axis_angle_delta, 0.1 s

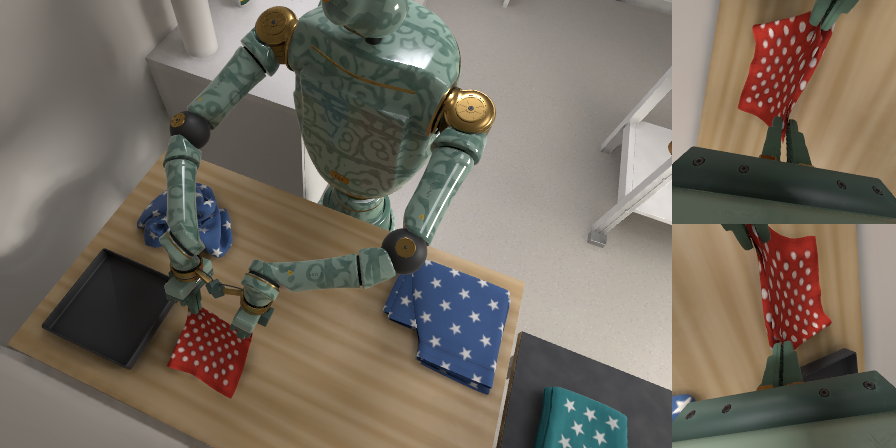R 634 -109 95, 32 15 -94, 93 12 34, 2. L 616 22 93, 36 -13 -92, -92 -22 -33, 9. Base. Camera 766 315 1090, -45 -23 -86, -53 85 5

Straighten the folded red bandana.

right position: 1.6 1.0 3.4; rotation: 0.15 -0.98 -0.13 7.4; gripper: 0.4
left position: 1.6 0.9 3.3; rotation: 0.15 -0.97 0.20 7.5; gripper: 0.5
base: 0.0 0.0 0.0
